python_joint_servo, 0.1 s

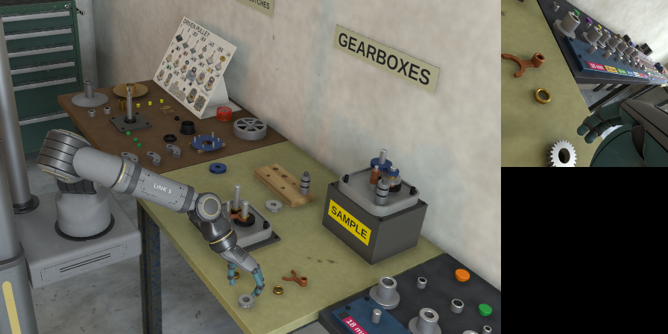R joints 121 49 74 117 -96 38 69, 300 -395 48, 0 1 -100, 49 -87 -1, 47, tips 12 10 104, 20 69 105, 6 69 105. Torso joints 538. Base. Camera -259 -1198 947, 49 71 -51, 84 -54 6
arm.servo_j([2.113, 0.857, 1.283, 2.048, -1.674, 0.671, 1.199])
arm.gripper.move(0.047)
arm.move_thumb(0.012, 0.010, 0.104)
arm.move_index(0.020, 0.069, 0.105)
arm.move_middle(0.006, 0.069, 0.105)
torso.move(0.538)
base.move(0.000, 0.000, 0.000)

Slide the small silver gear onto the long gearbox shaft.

arm.servo_j([2.079, 0.888, 1.241, 2.010, -1.696, 0.658, 1.184])
arm.gripper.move(0.046)
arm.move_thumb(0.013, 0.010, 0.104)
